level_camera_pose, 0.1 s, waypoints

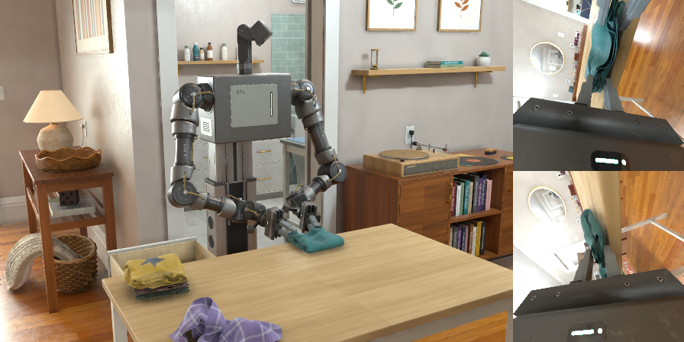R 120 620 1842, 67 20 -72, -10 98 19, 21. L 208 619 1890, 21 20 -96, -10 98 18, 20. Base. Camera 1445, 0 21 98, 100 1 0
R530655711567520428490598519021 L552655722521520404490598518020 B500500500

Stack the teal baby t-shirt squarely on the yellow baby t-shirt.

R530655710567520428491598518019 L552655722521521404490598519018
